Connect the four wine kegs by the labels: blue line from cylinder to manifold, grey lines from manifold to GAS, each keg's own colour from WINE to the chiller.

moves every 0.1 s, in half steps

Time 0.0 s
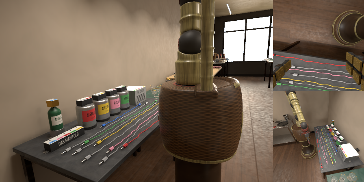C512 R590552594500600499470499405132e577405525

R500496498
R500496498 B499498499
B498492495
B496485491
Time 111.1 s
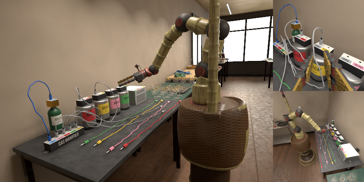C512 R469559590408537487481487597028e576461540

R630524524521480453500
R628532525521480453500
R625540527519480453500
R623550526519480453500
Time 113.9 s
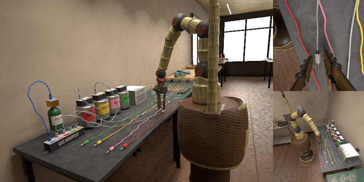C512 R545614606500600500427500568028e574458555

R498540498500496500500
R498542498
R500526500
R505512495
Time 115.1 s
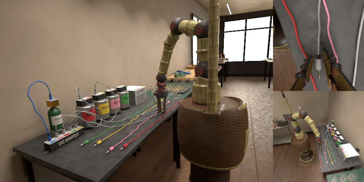C512 R545623605500600500426500567027e571463559

hold
hold
R500498500
hold
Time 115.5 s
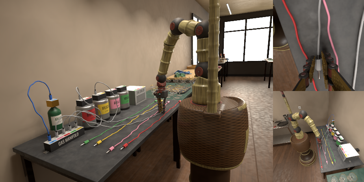C512 R545623605500600500426500567017e571463559

hold
hold
hold
hold
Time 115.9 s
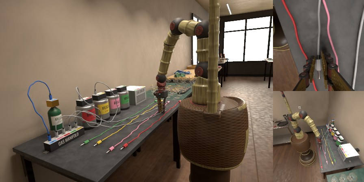C512 R545623605500600500426500567016e571463560

hold
hold
R503468496499502504500
R501436494498504510500
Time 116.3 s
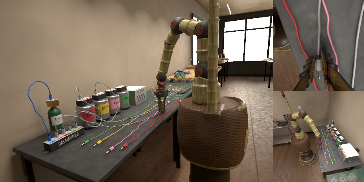C512 R545619605498600500426499568016e572462558

R489402494494510523500
R470386495488518534500
R441386501484522542500
R415396507482522543500
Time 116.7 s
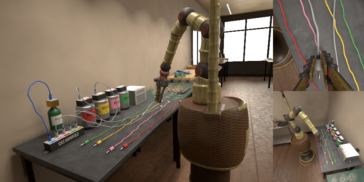C512 R536597604473596494438488577016e582451548

R399406510482520545500
R390414513484522546500
R388420512485522548500
R388418512485522548500
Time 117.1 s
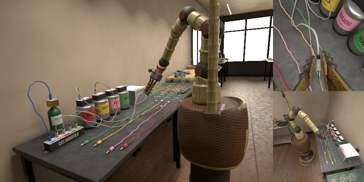C512 R513580607443582490456480588016e584450546

R388416512485522548500
R388418512484522546500
R388420512484524546500
R388418514485524548500
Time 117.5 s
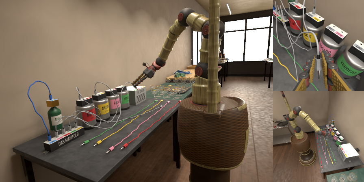C512 R489563610419558493478480595016e582452546

R390416515485524548500
R390418513485522548500
R386428514486522546500
R381440515486524546500
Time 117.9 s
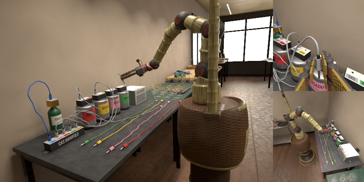C512 R465547614404529503499487599016e576457546

R375462518484524546500
R377484518484522546500
R394514515488518534500
R419538512494514523500
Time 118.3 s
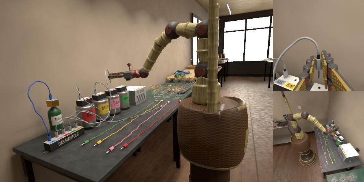C512 R440547618401503515515498599016e562470552

R454546506
R484548499
R498534498498500502500
R502524498
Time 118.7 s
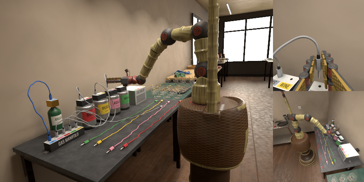C512 R436556618401500517517500599016e555479555

R502514498
hold
hold
hold
R500508500
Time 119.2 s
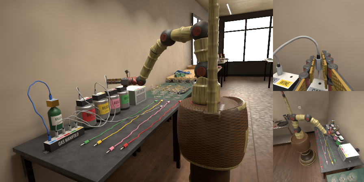C512 R436557618401500517517500599016e555480556

R500518500
R502522500
R502518500
R502516498
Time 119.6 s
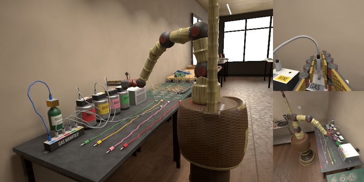C512 R436562619401499516516500599016e553483558

R502520498
R502530498
R500524498
R503532496499500496500
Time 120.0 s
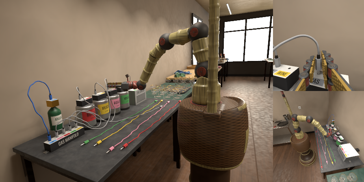C512 R436566619401498517517500599016e552486559

R503540496497500491500
R503550494496502491500
R503558494494502489500
R503550494494500489500
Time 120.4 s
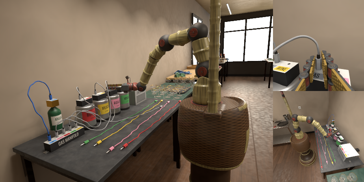C512 R436569619401499517517499599016e550488560

R503558492492500486500
R503560492
R503556492
R503538494494500489500
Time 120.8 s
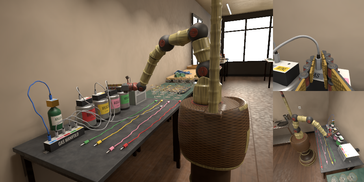C512 R436569619401499517517499599016e550489561

R501518496497500493500
R500506498498500498500
R500498500498500500510
R500496500498500500508
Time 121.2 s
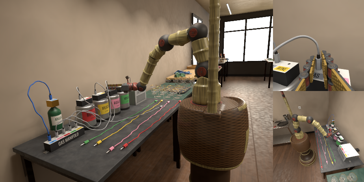C512 R436569619401499517517500599016e551488560

hold
hold
hold
Re515520482
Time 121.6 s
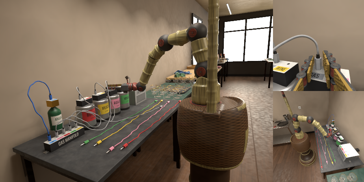C512 R435569619401500517517500599024e551488560

hold
hold
hold
hold
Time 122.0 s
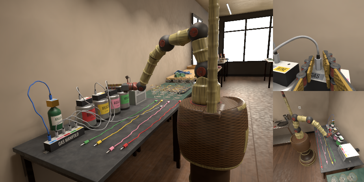C512 R436569619401500517517500599024e552489559

R528486493
R559474488
R593462482e558466474
R611456481503498494504e573458466
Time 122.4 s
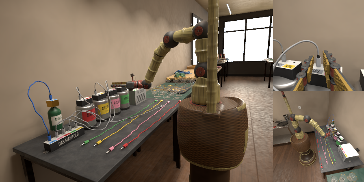C512 R450564616401500517517500599024e560483555

R624462480508486477500
R627468484515476460500
R632494491517474448500
R632512500520472447500
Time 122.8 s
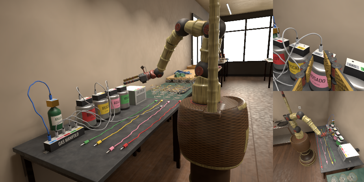C512 R477560613404528504500487599028e577466548

R631530505520470447500
R630544511518472444500
R627554517518472444500
R624556520518472444500
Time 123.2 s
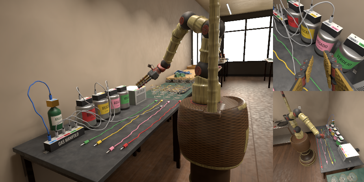C512 R504570616422562492473479594028e585457548

R621558528520472445500
R618562536520472445500e499498526
R611568549518472444500
R601572559518472444500
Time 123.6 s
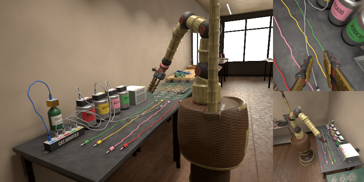C512 R528584624453588489447482583028e586456554

R589574571520472445500
R576580573520474445500
R560584564519476449500
R542584546518478457500
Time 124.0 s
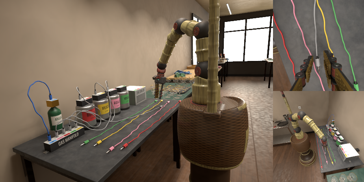C512 R543602639489599495428496570028e579462567

R526568527513486472500
R514552513509492485500
R508536503
R504526499
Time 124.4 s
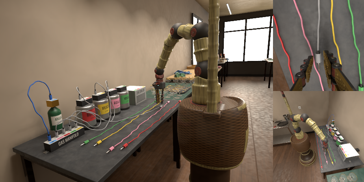C512 R546613642499600499424500566028e574469573

hold
R500502500
hold
R500496498
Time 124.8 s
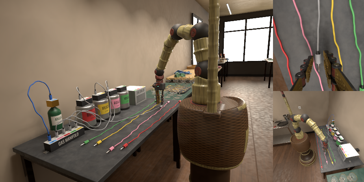C512 R546614642499600500424500566028e574470573

hold
hold
R498508498490500488500
R494518499482498478500
